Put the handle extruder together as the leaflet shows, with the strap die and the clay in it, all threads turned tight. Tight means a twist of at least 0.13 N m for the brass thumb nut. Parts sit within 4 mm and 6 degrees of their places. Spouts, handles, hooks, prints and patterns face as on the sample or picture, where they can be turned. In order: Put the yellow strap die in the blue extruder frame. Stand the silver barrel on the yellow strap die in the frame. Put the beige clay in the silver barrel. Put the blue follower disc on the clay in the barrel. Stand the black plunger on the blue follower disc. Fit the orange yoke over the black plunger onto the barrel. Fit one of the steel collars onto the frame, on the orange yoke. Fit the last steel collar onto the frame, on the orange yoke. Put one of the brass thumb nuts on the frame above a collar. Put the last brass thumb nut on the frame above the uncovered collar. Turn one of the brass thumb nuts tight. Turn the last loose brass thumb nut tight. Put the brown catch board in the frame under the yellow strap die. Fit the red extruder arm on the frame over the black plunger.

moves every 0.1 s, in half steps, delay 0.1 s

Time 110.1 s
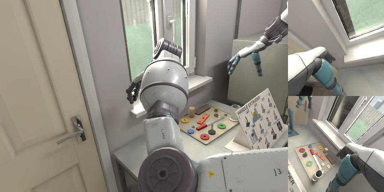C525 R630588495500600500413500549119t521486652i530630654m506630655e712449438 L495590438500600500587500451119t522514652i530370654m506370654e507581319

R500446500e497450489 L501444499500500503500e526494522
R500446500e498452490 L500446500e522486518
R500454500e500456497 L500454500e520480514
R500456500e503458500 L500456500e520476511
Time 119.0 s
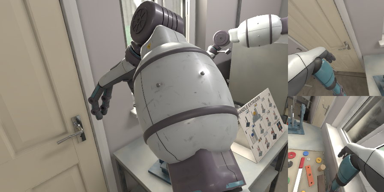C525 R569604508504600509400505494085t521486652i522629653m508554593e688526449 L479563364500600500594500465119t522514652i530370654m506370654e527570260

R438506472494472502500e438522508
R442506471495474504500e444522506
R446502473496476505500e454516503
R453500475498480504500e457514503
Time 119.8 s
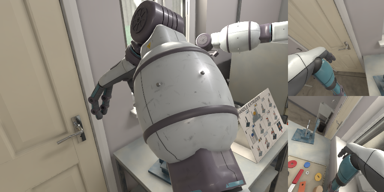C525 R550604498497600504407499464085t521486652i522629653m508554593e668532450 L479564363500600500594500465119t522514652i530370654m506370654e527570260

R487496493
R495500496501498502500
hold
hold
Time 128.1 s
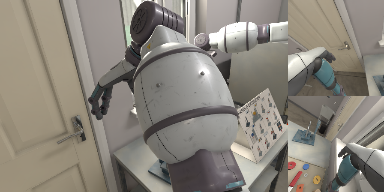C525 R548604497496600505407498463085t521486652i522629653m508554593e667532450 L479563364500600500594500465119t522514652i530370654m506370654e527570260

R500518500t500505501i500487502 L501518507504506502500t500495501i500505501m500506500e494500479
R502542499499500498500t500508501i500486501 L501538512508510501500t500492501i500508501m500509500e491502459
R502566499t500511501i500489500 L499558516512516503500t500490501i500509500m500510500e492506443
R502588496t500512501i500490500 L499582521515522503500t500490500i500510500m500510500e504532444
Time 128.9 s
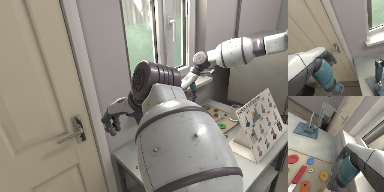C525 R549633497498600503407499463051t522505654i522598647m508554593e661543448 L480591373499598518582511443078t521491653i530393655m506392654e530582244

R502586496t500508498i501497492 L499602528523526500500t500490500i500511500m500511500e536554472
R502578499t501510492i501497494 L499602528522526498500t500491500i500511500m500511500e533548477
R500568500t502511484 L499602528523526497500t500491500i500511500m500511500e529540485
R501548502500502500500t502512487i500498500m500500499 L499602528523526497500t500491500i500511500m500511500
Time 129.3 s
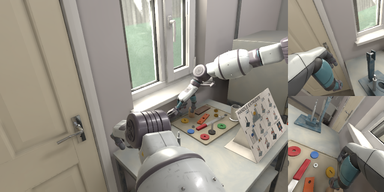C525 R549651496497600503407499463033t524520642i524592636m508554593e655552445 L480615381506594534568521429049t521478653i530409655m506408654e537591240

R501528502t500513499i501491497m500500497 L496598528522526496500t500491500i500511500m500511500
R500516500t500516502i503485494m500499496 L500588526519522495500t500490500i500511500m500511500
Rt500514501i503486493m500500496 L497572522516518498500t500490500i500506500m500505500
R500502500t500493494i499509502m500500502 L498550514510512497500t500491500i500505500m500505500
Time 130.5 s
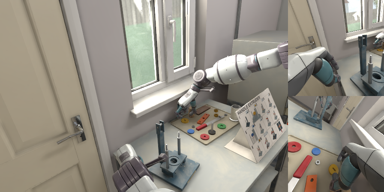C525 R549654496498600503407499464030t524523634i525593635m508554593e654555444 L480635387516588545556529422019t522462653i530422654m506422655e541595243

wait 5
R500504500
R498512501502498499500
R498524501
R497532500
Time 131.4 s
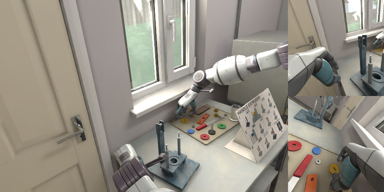C525 R549658496498600504407499463030t524523634i525593635m508554593e652556444 L480635387516588545556529422019t522462653i530422654m506422655e541595243

R499536498
R500536500
R500526500
R500516500
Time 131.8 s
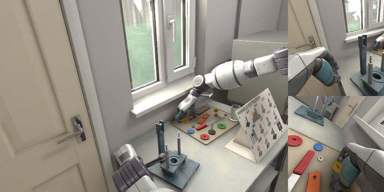C525 R549663496498600503407499463029t524523634i525592635m508554593e648560441 L480635387516588545556530422019t522462653i530422654m506422655e541595243

hold
hold
Rt501500500i499500501
hold
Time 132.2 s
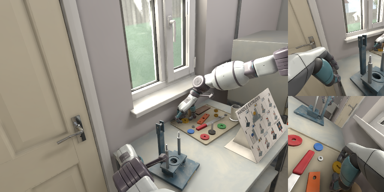C525 R549663496497600503407499463029t524524633i525592634m508554593e648561441 L480635387516588545556530422019t522462653i530422654m506422655e541595243

Rt501502500i500498501
R501510502t500505500i500495501
R501508502e497494502
Rt500505500i500496501
Rt500500499i500499500
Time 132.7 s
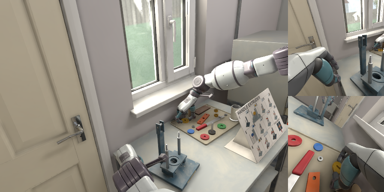C525 R549663496497600503407499463025t524527634i525589635m508554593e648560442 L480635387516588545556529422019t522462653i530422654m506422655e541595243

Rt500502499i500498500m500500498
Rt501504499i501496499m500499496
Rt501505499
Rt501505499i501495499m500500496
Rm500500496
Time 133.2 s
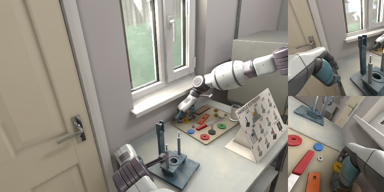C525 R549663496497600503407499463024t524527633i525590634m508553588e648560442 L480635387516588545556530422019t522462653i530422654m506422655e541595243

R503506500m500500496
R503504500m500500496
hold
R501502502m500500496
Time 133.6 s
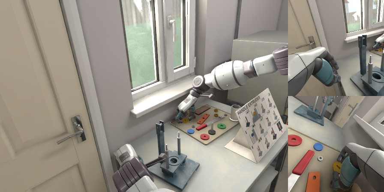C525 R549663496498600503407499463024t524528633i525589634m508554583e648560442 L480635387516588545556529422019t522462653i530422654m506422655e541595243

R501500502
R500496500m500501497
R500486500
R502474499
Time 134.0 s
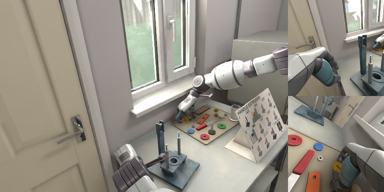C525 R549662496498600504407499463024t524527633i525589634m508555580e649559442 L480635387516588545556529422019t522462653i530422654m506422655e541595243

R501454492i500494499m500501499
R497438480500502500500
R494430456500508500500
R493436432498516501500
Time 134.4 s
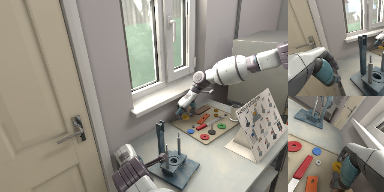C525 R549652493498600504406500465025t524527633i525589635m508555579e658550446 L480635387516588545556529422019t522462653i530422654m506422655e541595243

R493444412498520501500e567436519
R492448405498522501500
R489448405498522501500
R489450405498522501500
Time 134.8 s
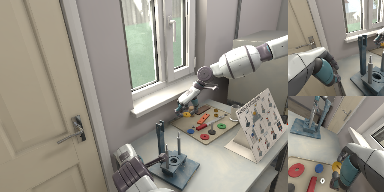C525 R547639472499600505402500482025t524527633i525589635m508556579e671538449 L480635387516588545556529422019t522462653i530422654m506422655e541595243

R485448405498522501500
R482450405497522500500
R479450405497522500500
R476450407497522500500
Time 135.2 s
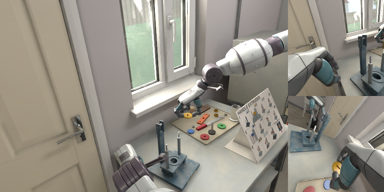C525 R544628452499600505400500498025t524527633i525589635m508555579e676532450 L480635387516588545556529422019t522462653i530422654m506422655e541595243

R470450409497522500500
R466452410499522498500e474500502
R463452413500522500500
R460450412500522500500
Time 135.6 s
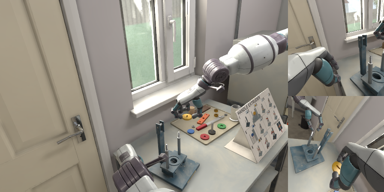C525 R538618435500600505401499513025t524527633i525589635m508555579e671532450 L480635387516588545556529422019t522462653i530422654m506422655e541595243

R457452412499522498500
R455454416499522498500
R455462416500522500500e424518493
R456474417502520499500e416518489
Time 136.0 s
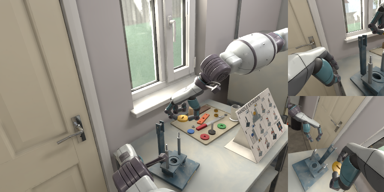C525 R529608417501600505404499530025t524527633i525589635m508555579e658537449 L480635387516588545556529422019t522462653i530422654m506422655e541595243

R463506430502514499500e423524486
R471538446500508500500
R484558469
R495564486500500500500
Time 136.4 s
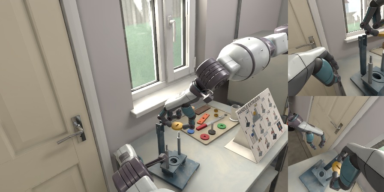C525 R521611403501600505408499539025t524527633i525589635m508556579e646543447 L480635387516588545556529422019t522462653i530422654m506422655e541595243

R500566497
R502566499
R500562500500500500500
R501562502e494520492 L500500500502502499500
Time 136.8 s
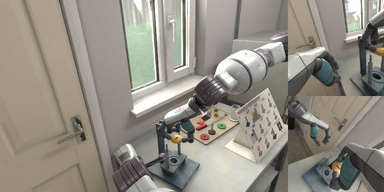C525 R521625402502600505408500538025t524527633i525589635m508556579e645549445 L480635387516588545556529422019t522462653i530422654m506422655e541595243

R500562500e492518493
R500562500 L500500500500500500500
R502562499
R501558502
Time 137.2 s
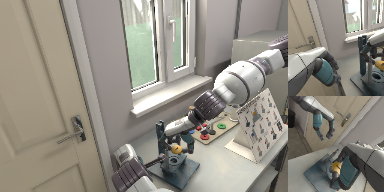C525 R521638402502600505408500539025t524527633i525589635m508556579e643554443 L480635387517588545555530422019t522462653i530422654m506422655e541595243

R500544500
R502530499
R500514500
R500506500
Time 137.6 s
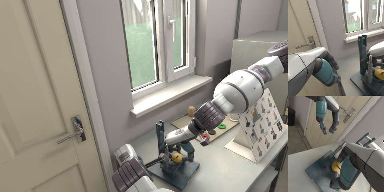C525 R521647402502600505408500539025t524527633i525589635m508556579e643557442 L480635387516588545555530422019t522462653i530422654m506422655e541595243

hold
hold
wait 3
R500504500
R500506500
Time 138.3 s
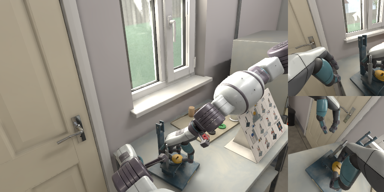C525 R521648402502600505408499539025t524527633i525589635m508556579e643558442 L480635387516588545555530422019t522462653i530422654m506422655e541595243

R500510500500502500500
R498512501
R498512501e493500498
R498506501
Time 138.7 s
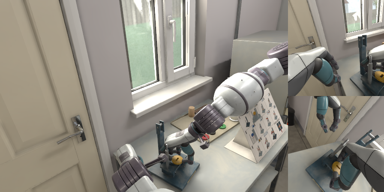C525 R521650402502600505408500539025t524527633i525589635m508556579e642558441 L480635387516588545555530422019t522462653i530422654m506422655e541595243

R500502500
hold
hold
L500500500
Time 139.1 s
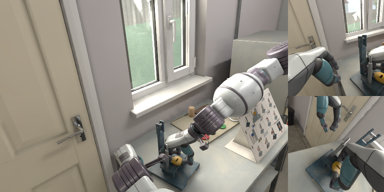C525 R521650402502600505408499539025t524527633i525589635m508556579e642558441 L480635387516588545555530422019t522462653i530422654m506422655e541595243

Rt500504499i501496499
R500498500t500501500i500499500
Rt500499500i500501500
R500498500
Rt500499500i500501500
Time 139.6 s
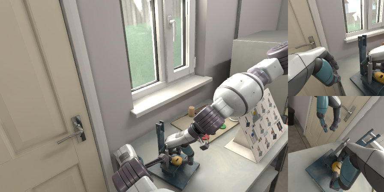C525 R521650402502600505408499539026t524526633i525590635m508556579e642558441 L480635387516588545555530422019t522462653i530422654m506422655e541595243

Rt500498500i500501500
Rt500496501i499503502
Rt500496502m500500501
Rt500498502m500499506
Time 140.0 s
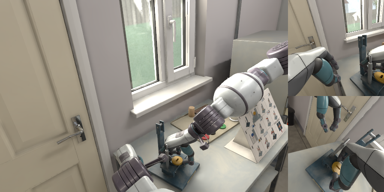C525 R521650402502600505408499539032t524522635i524593637m508555579e642558441 L480635387516588545555530422019t522462653i530422654m506422655e541595243

Ri500501501m500500507
Rm500500507
Rm500500507
Rm500499506
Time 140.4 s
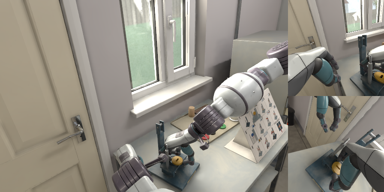C525 R521650402502600505408499539032t524522636i524594637m508555588e642558441 L480635387516588545555530422019t522462653i530422654m506422655e541595243

hold
hold
R499494498507500512500
R499488496511500524500
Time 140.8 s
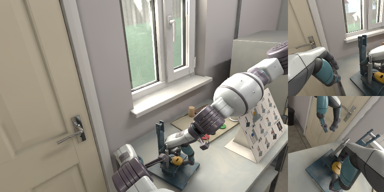C525 R520649402496600508408493539031t524522636i524594638m508554592e643559441 L480635387517588545555530422019t522462653i530422654m506422655e541595243

R501488494513498530500
R500490497512498529500t500502498i500499498m500500501
R499496498507498519500t500502500i500499500
R497502500503500510500t500504499i500497499m500500498
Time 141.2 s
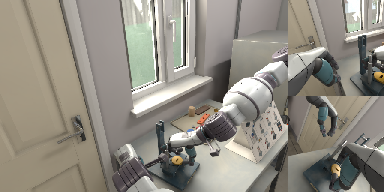C525 R520647402479597515411475537029t524524635i524593637m508554592e649562441 L480635387516588545555530422019t522462653i530422654m506422655e541595243

R497504502502500506500t500502499i501498499m500500501
R498504504504500505500t500503498i501496498
R499502506504500505500
R500500503501500504500t500502500i500496500
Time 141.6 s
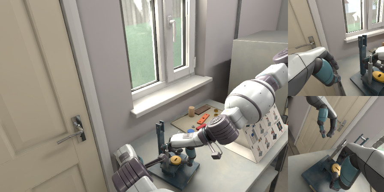C525 R519647403475596517412471537024t524527633i525589635m508554593e650564440 L480635387516588545555530422019t522462653i530422654m506422655e541595243

R498500504501500504500t500504500i500495500e501496502
R498500504502500503500t500504500i500495500
R498502504t500499500i501495500
R498504501t500500499i500499499m500500499
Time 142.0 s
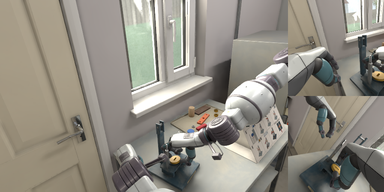C525 R519647403474595517412469536020t524529634i526583635m508554593e650563441 L480635387516588545555530422019t522462653i530422654m506422655e541595243

R497502502t500502499i500499499m500500497
R498500501m500499496
R502496499t500504500i500498500m500500496
R502494499m500500496
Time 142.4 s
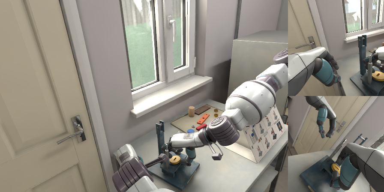C525 R519647403474595517412469536017t525531633i526582634m508554589e650563441 L480635387516588545555530422019t522462653i530422654m506422655e541595243

Rt500503500i501497500m500500496
R501500502t500504499i501497499m500500496
Rt500505499i501496499m500500496
Rt500505499i500496499m500500497
